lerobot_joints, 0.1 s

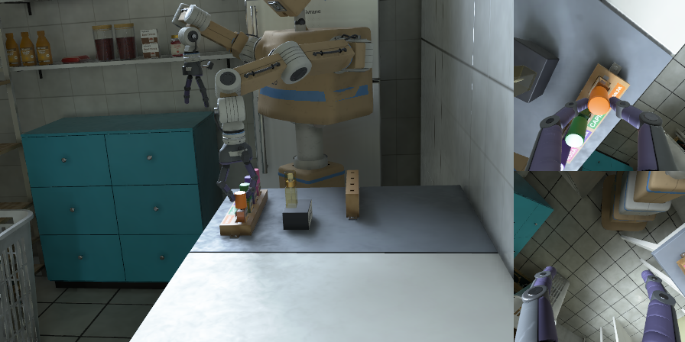R joints 131 42 -103 127 -84 32 83, 308 -269 271, 0 0 -100, 0 100 0, 126, tips 0 -74 146, 0 74 147. L joints 97 11 -135 34 -68 39 -72, 531 328 101, -1 1 -100, 98 -19 -1, 26, tips 0 21 146, 0 -22 146. Torso joints 529. Base. Camera 1321 1584 581, -54 -80 -27, -81 58 -7
{"right_j1.pos": 131.3, "right_j2.pos": 42.3, "right_j3.pos": -103.2, "right_j4.pos": 126.6, "right_j5.pos": -84.0, "right_j6.pos": 32.3, "right_j7.pos": 82.7, "right_grip.pos": 100, "right_thumb_x.pos": 0.0, "right_thumb_y.pos": -74.4, "right_thumb_z.pos": 146.1, "right_index_x.pos": 0.0, "right_index_y.pos": 73.7, "right_index_z.pos": 146.7, "left_j1.pos": 97.0, "left_j2.pos": 10.6, "left_j3.pos": -134.9, "left_j4.pos": 33.7, "left_j5.pos": -68.3, "left_j6.pos": 38.8, "left_j7.pos": -72.4, "left_grip.pos": 21, "left_thumb_x.pos": 0.0, "left_thumb_y.pos": 21.3, "left_thumb_z.pos": 145.9, "left_index_x.pos": 0.0, "left_index_y.pos": -21.7, "left_index_z.pos": 146.4, "t1.pos": 529.1, "forward.pos": 0.0, "left.pos": 0.0, "turn_left.pos": 0.0}

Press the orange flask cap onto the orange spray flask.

{"right_j1.pos": 131.3, "right_j2.pos": 42.3, "right_j3.pos": -103.2, "right_j4.pos": 126.6, "right_j5.pos": -84.0, "right_j6.pos": 32.2, "right_j7.pos": 82.7, "right_grip.pos": 100, "right_thumb_x.pos": 0.0, "right_thumb_y.pos": -74.4, "right_thumb_z.pos": 146.1, "right_index_x.pos": 0.0, "right_index_y.pos": 73.6, "right_index_z.pos": 146.8, "left_j1.pos": 96.9, "left_j2.pos": 10.5, "left_j3.pos": -135.1, "left_j4.pos": 33.6, "left_j5.pos": -68.2, "left_j6.pos": 39.0, "left_j7.pos": -72.4, "left_grip.pos": 26, "left_thumb_x.pos": 0.0, "left_thumb_y.pos": 25.3, "left_thumb_z.pos": 145.9, "left_index_x.pos": 0.0, "left_index_y.pos": -25.7, "left_index_z.pos": 146.4, "t1.pos": 529.2, "forward.pos": 0.0, "left.pos": 0.1, "turn_left.pos": 0.0}
